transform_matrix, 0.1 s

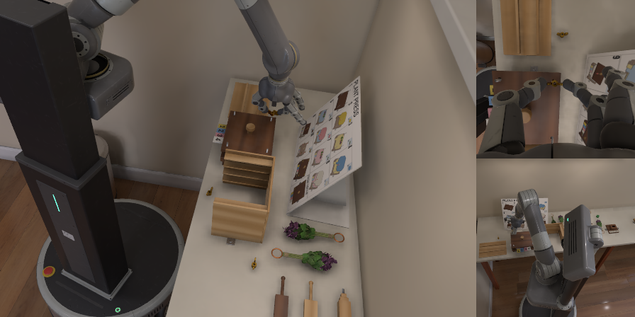R 420 -447 130, 33 7 -94, 29 -96 3, 30, tips 0 -29 176, 30 93 177, 0 24 178, -30 105 172. Base. Camera -655 -749 1006, 65 25 -71, 43 -90 9
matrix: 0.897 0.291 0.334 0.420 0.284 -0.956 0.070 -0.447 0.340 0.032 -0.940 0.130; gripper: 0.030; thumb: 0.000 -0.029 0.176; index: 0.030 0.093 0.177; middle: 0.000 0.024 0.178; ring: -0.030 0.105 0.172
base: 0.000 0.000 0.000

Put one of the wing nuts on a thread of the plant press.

matrix: 0.897 0.290 0.334 0.421 0.284 -0.956 0.070 -0.447 0.340 0.032 -0.940 0.126; gripper: 0.015; thumb: 0.000 -0.023 0.174; index: 0.030 0.094 0.177; middle: 0.000 0.014 0.175; ring: -0.030 0.108 0.170
